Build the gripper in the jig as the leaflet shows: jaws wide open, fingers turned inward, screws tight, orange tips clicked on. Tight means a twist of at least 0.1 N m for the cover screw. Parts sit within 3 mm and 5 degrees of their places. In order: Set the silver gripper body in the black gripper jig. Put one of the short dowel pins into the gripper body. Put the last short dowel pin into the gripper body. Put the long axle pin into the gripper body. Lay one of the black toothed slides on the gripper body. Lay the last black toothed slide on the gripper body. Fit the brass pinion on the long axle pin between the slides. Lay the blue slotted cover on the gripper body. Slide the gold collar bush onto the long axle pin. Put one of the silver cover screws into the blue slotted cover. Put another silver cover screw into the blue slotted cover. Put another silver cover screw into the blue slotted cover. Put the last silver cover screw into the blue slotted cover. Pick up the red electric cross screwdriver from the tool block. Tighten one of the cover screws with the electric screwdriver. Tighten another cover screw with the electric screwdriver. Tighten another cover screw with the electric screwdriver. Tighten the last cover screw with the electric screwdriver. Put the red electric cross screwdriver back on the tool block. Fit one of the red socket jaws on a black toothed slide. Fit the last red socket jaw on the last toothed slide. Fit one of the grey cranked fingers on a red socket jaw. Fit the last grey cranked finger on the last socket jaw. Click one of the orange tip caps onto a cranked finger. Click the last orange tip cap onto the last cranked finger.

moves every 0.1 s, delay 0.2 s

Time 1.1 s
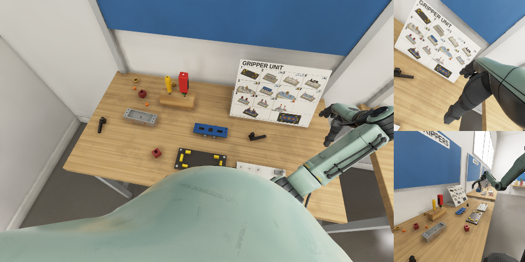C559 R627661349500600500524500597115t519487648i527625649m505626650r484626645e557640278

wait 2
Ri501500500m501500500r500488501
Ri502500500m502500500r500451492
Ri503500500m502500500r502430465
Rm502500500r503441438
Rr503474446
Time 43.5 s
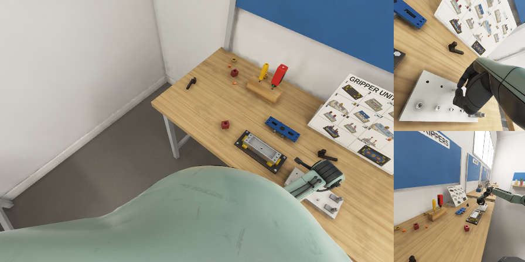C559 R631709306505598479587507549000t522543629i525564631m508553587r487549577e529658259

Rm500500496r500500497
Rm500500496r500500497
R500498500m500500496r500501497
R500494500
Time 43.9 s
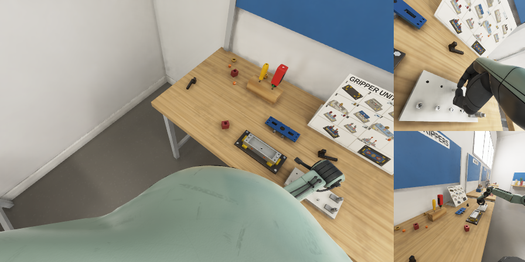C559 R631709306505598479587507549000t522543629i525564631m508553582r487549573e529658259

R500490500m500500497r500501497
R498486501m500500497r500501497
R491477507
R481470516m500501498r500501498
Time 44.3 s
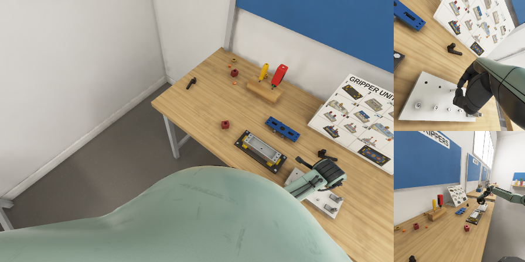C559 R630705307505598479587507550000t522543629i525564631m508553578r487550569e529658260

R467471528
R456476538
R450484542499500501500
R448492544
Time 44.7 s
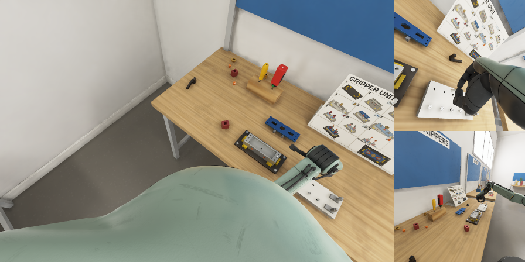C559 R617693318505598479587506549000t522543629i525564631m508554576r487551568e524659262

R447499545
R448504544
R451510541
R456516537
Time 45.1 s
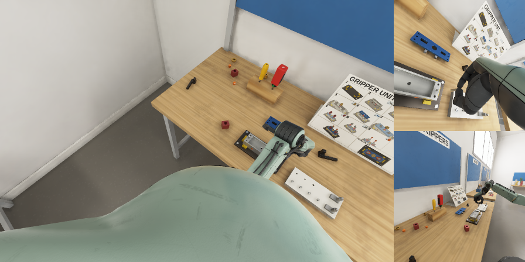C559 R594691337505597478587506549000t522543629i525564631m508554576r487551567e518659266

R468520527
R481521516
R491517507
R497512502
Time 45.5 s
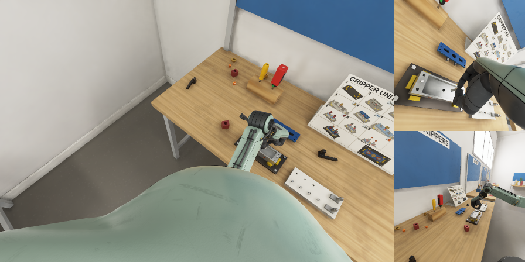C559 R579700350505597478587507549000t522543629i525564631m508554576r487551567e514659269

R500506500
hold
R500500500
hold
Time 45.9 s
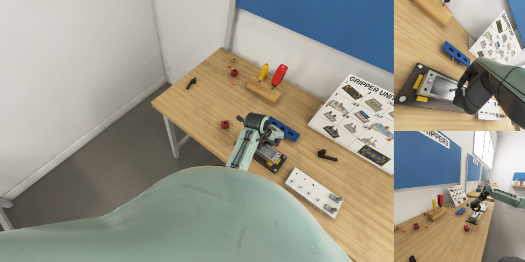C559 R579703350504597478587507549000t522543629i525564631m508554576r487551567e514659269

hold
R500500500
R500501501
R500503501
R501503500
R501504500
R500505500
